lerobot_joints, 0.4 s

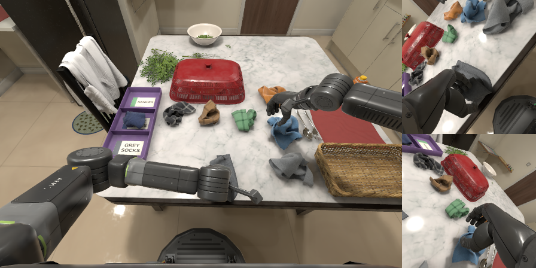R joints 86 62 -98 103 65 -45 32, 513 -273 160, 0 0 -100, 94 34 0, 40, tips 15 20 124, 21 74 125, 4 74 125, -12 75 122, -28 77 109. L joints 53 12 -93 114 25 -91 80, 288 -66 43, -17 7 -98, -93 33 18, 37, tips 15 -21 125, 21 -73 125, 4 -73 125, -13 -74 122, -28 -75 109. Torso joints 321. Base. Head 0 52. Camera 77 -2 644, 60 0 -80, 0 -100 0
{"right_j1.pos": 85.8, "right_j2.pos": 62.1, "right_j3.pos": -98.3, "right_j4.pos": 103.3, "right_j5.pos": 65.4, "right_j6.pos": -44.7, "right_j7.pos": 31.6, "right_grip.pos": 41, "right_thumb_x.pos": 14.5, "right_thumb_y.pos": 19.5, "right_thumb_z.pos": 124.3, "right_index_x.pos": 21.1, "right_index_y.pos": 73.8, "right_index_z.pos": 125.2, "right_middle_x.pos": 3.9, "right_middle_y.pos": 74.4, "right_middle_z.pos": 125.1, "right_ring_x.pos": -12.3, "right_ring_y.pos": 74.9, "right_ring_z.pos": 121.8, "right_little_x.pos": -28.0, "right_little_y.pos": 76.9, "right_little_z.pos": 109.5, "left_j1.pos": 52.8, "left_j2.pos": 12.0, "left_j3.pos": -92.8, "left_j4.pos": 113.9, "left_j5.pos": 24.7, "left_j6.pos": -91.1, "left_j7.pos": 79.7, "left_grip.pos": 39, "left_thumb_x.pos": 14.7, "left_thumb_y.pos": -20.8, "left_thumb_z.pos": 124.5, "left_index_x.pos": 21.1, "left_index_y.pos": -73.3, "left_index_z.pos": 125.3, "left_middle_x.pos": 4.2, "left_middle_y.pos": -73.0, "left_middle_z.pos": 125.4, "left_ring_x.pos": -12.8, "left_ring_y.pos": -73.6, "left_ring_z.pos": 121.6, "left_little_x.pos": -27.7, "left_little_y.pos": -75.4, "left_little_z.pos": 109.2, "t1.pos": 320.9, "forward.pos": 0.0, "left.pos": 0.0, "turn_left.pos": 0.0, "pan.pos": 0.0, "tilt.pos": 51.9}

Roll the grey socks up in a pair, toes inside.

{"right_j1.pos": 85.8, "right_j2.pos": 62.1, "right_j3.pos": -98.2, "right_j4.pos": 103.3, "right_j5.pos": 65.4, "right_j6.pos": -44.7, "right_j7.pos": 31.6, "right_grip.pos": 41, "right_thumb_x.pos": 14.7, "right_thumb_y.pos": 19.9, "right_thumb_z.pos": 124.3, "right_index_x.pos": 21.1, "right_index_y.pos": 73.9, "right_index_z.pos": 125.1, "right_middle_x.pos": 3.9, "right_middle_y.pos": 74.5, "right_middle_z.pos": 125.1, "right_ring_x.pos": -12.3, "right_ring_y.pos": 75.0, "right_ring_z.pos": 121.7, "right_little_x.pos": -27.9, "right_little_y.pos": 76.3, "right_little_z.pos": 109.4, "left_j1.pos": 52.4, "left_j2.pos": 10.9, "left_j3.pos": -90.3, "left_j4.pos": 108.2, "left_j5.pos": 33.2, "left_j6.pos": -89.8, "left_j7.pos": 75.3, "left_grip.pos": 43, "left_thumb_x.pos": 14.8, "left_thumb_y.pos": -19.0, "left_thumb_z.pos": 124.5, "left_index_x.pos": 21.1, "left_index_y.pos": -74.5, "left_index_z.pos": 125.3, "left_middle_x.pos": 4.2, "left_middle_y.pos": -74.6, "left_middle_z.pos": 125.5, "left_ring_x.pos": -12.8, "left_ring_y.pos": -76.2, "left_ring_z.pos": 121.6, "left_little_x.pos": -27.7, "left_little_y.pos": -77.9, "left_little_z.pos": 109.2, "t1.pos": 320.8, "forward.pos": -0.2, "left.pos": 0.2, "turn_left.pos": 0.0, "pan.pos": -0.1, "tilt.pos": 51.8}
